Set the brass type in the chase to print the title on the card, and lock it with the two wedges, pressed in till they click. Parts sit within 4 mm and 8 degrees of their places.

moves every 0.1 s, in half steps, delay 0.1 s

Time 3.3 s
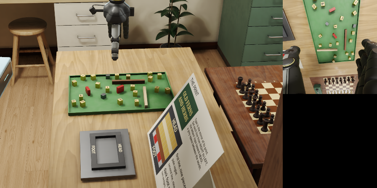C533 R484698635500600500504500600152t500408676i530590678m500590678r470590678e405570574

hold
Ri500503499r500503499
Ri500513494r500513494
Ri500520490r500520490
Ri500527483r500527483
Ri500521485r500521485
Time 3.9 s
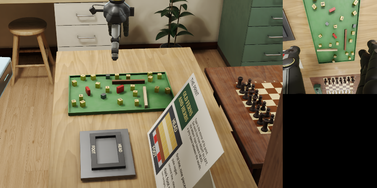C533 R484698635500600500504500600152t500408676i530606671m500590678r470606671e405570574

Ri500514489r500514489
Ri500507494r500507494
hold
hold
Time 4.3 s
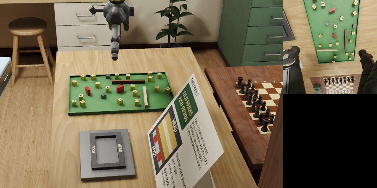C533 R484698635500600500504500600152t500407676i530624657m500590678r470624657e405570574

Rt500504500m500497500
Rt500507500m500493500
R502500501t500510500m500490500
R503502503498502499500t500510499m500490499
R503504505500504500500t500509499m500490499
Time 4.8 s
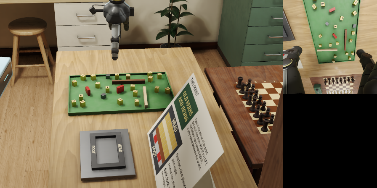C533 R484698635500600500504500600145t500414676i530624657m500583679r470624657e405570574

R505506507500506500500t500508500m500490500
R509510508500508500500t500507500m500490500
R513512513501510498500t500506500m500489500
R514514517501512498500t500507500m500489500
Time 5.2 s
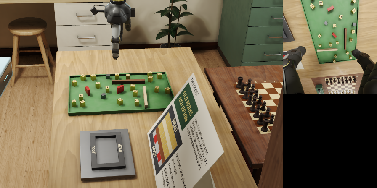C533 R486699637500600500509500600121t500425676i530624657m500570678r470624657e407571575

R514516517500514500500t500507500m500489500
R518520520500514500500t500508499m500489500
R518522522503516500500t500509500m500489500
R518522522503516500500t500509500m500489498
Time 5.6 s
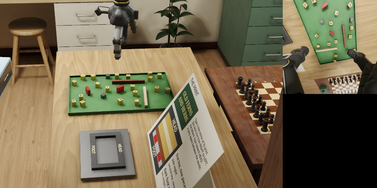C533 R489703641500600500519500598100t500433676i530624657m500556678r470624657e412574578

R519522521501518498500t500509500m500488492
R521522522501518498500t500509500m500488487
R519522524501516498500t500509500m500490485
R519522521501516498500t500509499m500491490
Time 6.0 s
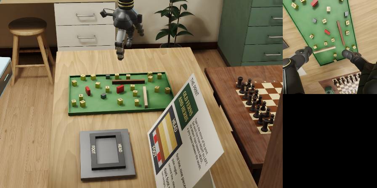C533 R493708646500600501531499595074t500442676i530624657m500540670r470624657e417577582

R519522521501516498500t500510495m500491495
R518524522501518498500t500511490m500490499
R518524522501518498500t500511486m500489500
R521522522501516498500t500510486m500495500
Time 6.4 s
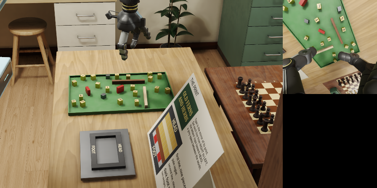C533 R497713650501600502543498590050t500455672i530624657m500528660r470624657e422581586

R519522521503516500500t500510491m500495500
R519522521501518498500t500508496
R519522521501518498500t500506499
R518522525501516498500t500505501
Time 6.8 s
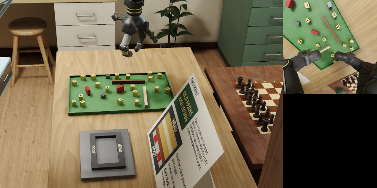C533 R501718655501600502555497584030t500468657i530624657m500521660r470624657e426585590

R519522521501516498500t500506501
R519524521501516498500t500506500
R519522524503516497500t500505500
R519524521501518498500t500501499m500497499
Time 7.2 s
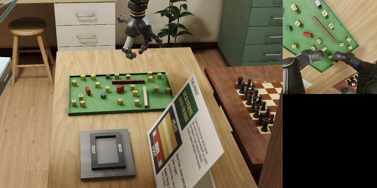C533 R506723660502600503565497576023t500474658i530624657m500520660r470624657e430590595

R519522521501518498500t500504498i500495504m500491496r500495504
R518524522501516498500t500502500i500501500m500500499r500501500
R519522524501516498500i500501499m500503501r500501499
R518522522501516498500
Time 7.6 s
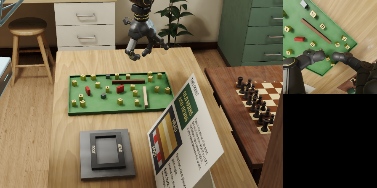C533 R510728665503600503574496567014t500478657i530622659m500515658r470622659e433595600

R519522521501518498500m500502501
R519522521501518498500
R521524522500516497500
R519524521500516497500
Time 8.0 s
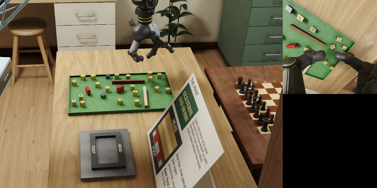C533 R514733669504600503582495557018t500478658i530624657m500519660r470624657e436600606

R516522521501516498500
R516520518501514498500
R514522517501512498500
R511522515501510498500
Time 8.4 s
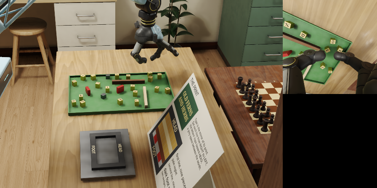C533 R518738674505600503588495547018t500478658i530624657m500519660r470624657e439605611

R510520510501510498500
R508516506501508498500
R505514507
R503512505
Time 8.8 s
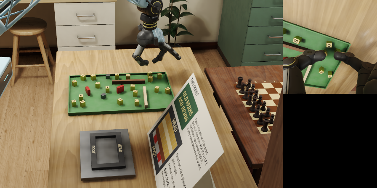C533 R520742676505600503591494540018t500478658i530624657m500519660r470624657e440609614

R502510501
R500506500500502500500
R500504500
R500502500
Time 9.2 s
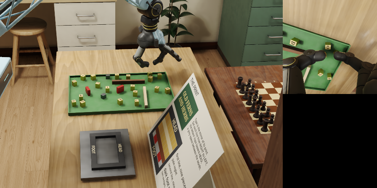C533 R520744677506600503592494539018t500478658i530624657m500519660r470624657e441610615

hold
hold
hold
R500502500
R498510499
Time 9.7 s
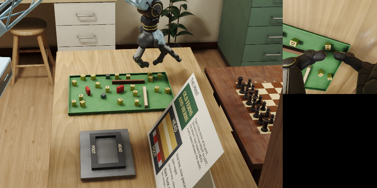C533 R520745677506600503592494539018t500478658i530624657m500519660r470624657e441611615

R498518499
R498526499
R498530499
R498530499
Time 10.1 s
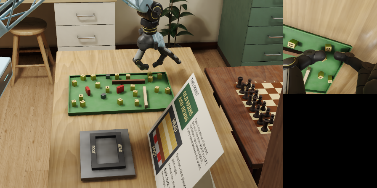C533 R520748677506600503592494539018t500478658i530624657m500519660r470624657e442612616

R498524499
R498516499
R500508500
hold
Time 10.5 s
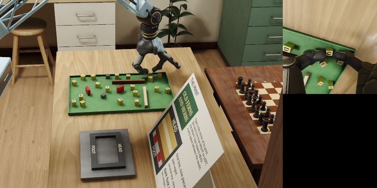C533 R520753677506600503592494539018t500478658i530624657m500519660r470624657e444615617

R500500500
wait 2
Rt500502500m500499500
Rt500506500m500495500
hold
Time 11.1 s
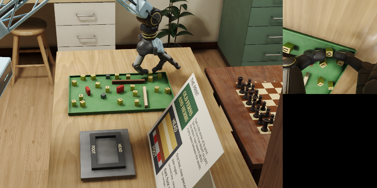C533 R520754677506600503592494539017t500479658i530624657m500519660r470624657e444615617

Rm500495500
Rt500499500m500499500
Rt500500498i500498502m500497498r500498502
Rt500502498i500495504m500495497r500495504
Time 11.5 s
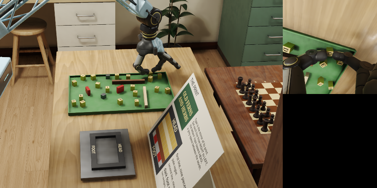C533 R520754677506600503592494539010t500482658i530624657m500516660r470624657e444615617

R500494500i500493506m500496498r500493506
R500486500t500503499i500492506m500495498r500492506
R500468500t500504498i500492506m500494497r500492506
R500454497t500505498i500492506m500493497r500492506
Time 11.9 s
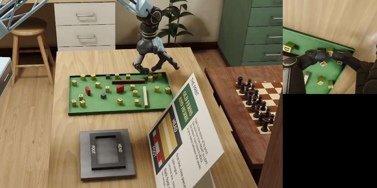C533 R520752677506600503592494539010t500481658i530616663m500515660r470616663e443614617

R498446490i500492505r500492505
R495448478500502500500i500492505m500492497r500492505
R487462450500504500500t500505497i500492505m500492496r500492505
R476478418500504500500i500492505r500492505
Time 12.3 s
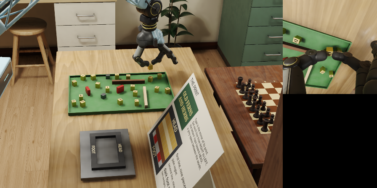C533 R519741674506600503592493538010t500482658i530607670m500515660r470607670e440608614

R467490392500506500500i500492504r500492504
R459494380500506500500i500492504r500492504
R452498375499508502500
R451500374499508502500
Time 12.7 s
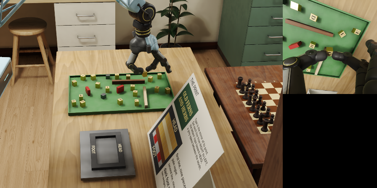C533 R512739651507600503594492534009t500482658i530597675m500515660r470597675e434596602

R448500374499506502500
R447498376499506502500
R447498376499508502500
R450500376499508502500
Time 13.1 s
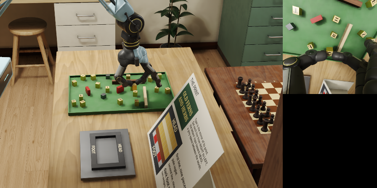C533 R501739624507600502595492529009t500482658i530595676m500515660r470595676e427586589

R451500374499508502500
R454500374500508503500
R456498374500506503500
R461498375499506502500
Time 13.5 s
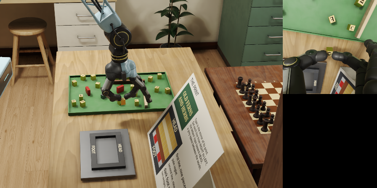C533 R491740597507600502597493524009t500482658i530595676m500514660r470595676e420578576

R465500373499508502500
R471500372499508502500
R477500367499508502500
R484500368499506502500
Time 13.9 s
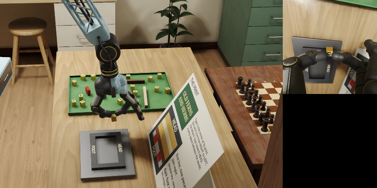C533 R484740570507600502598493519009t500482658i530595676m500514660r470595676e415575563

R494502368499506502500
R503508368500508500500
R509516375498508499500
R511522395497506500500
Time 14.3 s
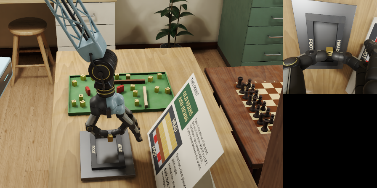C533 R483741541507600502599493514009t500482658i530595676m500514660r470595676e413575548

R512518432
R508510465
R503504487
hold
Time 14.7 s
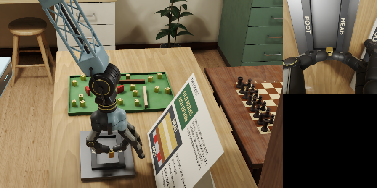C533 R485744528506600501599493512008t500482658i530595676m500514660r470595676e417579540

R500500500
hold
R502500501
R509506505
